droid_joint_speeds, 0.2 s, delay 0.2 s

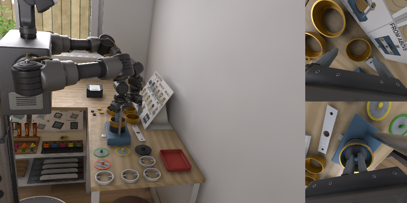R joints 94 -19 -119 72 -62 12 52, 479 97 863, 0 0 -100, -76 -65 0, 12. L joints 92 22 -124 70 -58 13 -9, 613 272 836, 0 0 -100, 51 -86 0, 105. Torso joints 753. Base. Camera 161 -1164 1556, 35 85 -39, 94 -32 13

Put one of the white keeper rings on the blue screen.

[0.00, 0.00, 0.00, -0.01, 0.00, 0.01, 0.00, 0.78, 0.00, 0.00, 0.00, 0.00, 0.00, 0.00, 0.00, 0.04, 0.000, 0.000, 0.000, 0.00]
